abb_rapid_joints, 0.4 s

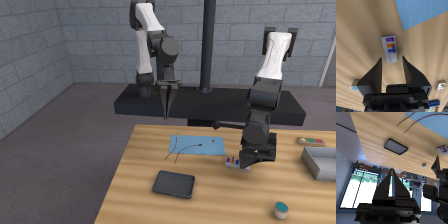R joints 29 4 111 19 102 3, 450 -121 173, 71 16 -69, -32 94 -10, 3. L joints 19 43 79 61 97 94, 462 142 28, 0 13 -99, -97 24 4, 55. Camera 1057 -3 535, -86 -16 -49, -17 99 -2
T_ROB_R: MoveAbsJ [28.9,4.2,111.1,19.1,101.5,3.0], vmax, fine, tool0;
T_ROB_R: g_MoveTo 3.5;
T_ROB_L: MoveAbsJ [18.6,42.7,78.9,61.0,97.2,94.4], vmax, fine, tool0;
T_ROB_L: g_MoveTo 55.0;

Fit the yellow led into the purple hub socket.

T_ROB_R: g_MoveTo 0.0;
T_ROB_L: MoveAbsJ [16.1,42.7,72.8,65.5,92.7,73.4], vmax, fine, tool0;
